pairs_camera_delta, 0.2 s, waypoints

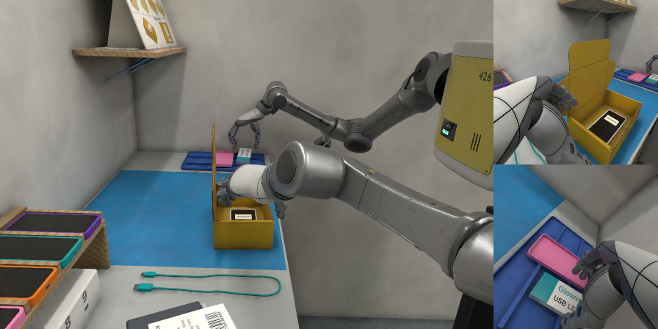R -5 -77 1369, -3 91 40, -100 -6 7, 67, tips 12 10 134, 25 93 135, 7 93 136, -11 93 131. L 22 75 718, 12 55 83, 89 31 -33, 91, tips 10 2 134, 25 -105 135, 7 -105 135, -12 -105 131. Base. Camera 1316, 3 -94 -34

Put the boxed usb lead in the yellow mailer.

R: position x=+2 y=+6 z=+4 rotation rx=+2.4 ry=+0.7 rz=-0.2 grip=-5 thumb thumb_x=+0 thumb_y=+1 thumb_z=+0 index index_x=+0 index_y=-4 index_z=+0 middle middle_x=+0 middle_y=-4 middle_z=+0 ring ring_x=+0 ring_y=-4 ring_z=+0 | L: position x=+0 y=+0 z=+0 grip=+1 thumb thumb_x=+0 thumb_y=+0 thumb_z=+0 index index_x=+0 index_y=+0 index_z=+0 middle middle_x=+0 middle_y=+0 middle_z=+0 ring ring_x=+0 ring_y=+1 ring_z=+0
